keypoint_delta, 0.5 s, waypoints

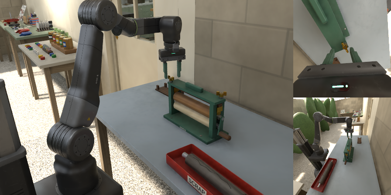R 94 415 1208, 0 100 -1, -98 -1 -20, 50. Base. Camera 619, -2 40 92, 100 6 0

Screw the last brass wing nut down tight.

R492506483461500494539500510 B500500500
